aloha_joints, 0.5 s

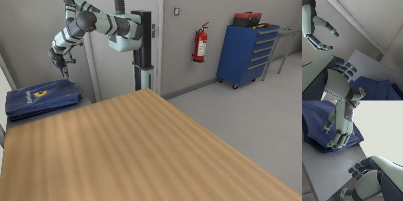R joints 131 31 40 133 37 25 -21, 437 -123 129, -1 0 -100, 95 33 -1, 38, tips 12 14 104, 18 64 105, 3 65 105, -10 66 102. L joints 108 19 48 90 17 -32 -104, 476 13 82, -1 1 -100, 18 98 0, 38, tips 13 -14 105, 18 -64 105, 3 -65 105, -10 -65 102. Torso joints 725. Base. Camera 572 1156 517, -47 -71 -52, -83 55 0
[1.892, 0.328, 0.841, 1.564, 0.295, -0.562, -1.812, 0.47, 0.013, -0.014, 0.105, 0.018, -0.064, 0.105, 0.003, -0.065, 0.105, -0.010, -0.065, 0.102, 2.293, 0.544, 0.706, 2.321, 0.645, 0.428, -0.360, 0.47, 0.012, 0.014, 0.104, 0.018, 0.064, 0.105, 0.003, 0.065, 0.105, -0.010, 0.066, 0.102, 0.725, 0.000, 0.000, 0.000]

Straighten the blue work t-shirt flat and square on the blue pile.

[1.869, 0.310, 0.838, 1.543, 0.286, -0.553, -1.814, 0.47, 0.013, -0.014, 0.105, 0.018, -0.064, 0.105, 0.003, -0.065, 0.105, -0.010, -0.065, 0.102, 2.293, 0.544, 0.706, 2.321, 0.646, 0.428, -0.360, 0.47, 0.012, 0.014, 0.104, 0.018, 0.065, 0.105, 0.003, 0.065, 0.106, -0.010, 0.065, 0.102, 0.725, 0.000, 0.000, 0.000]
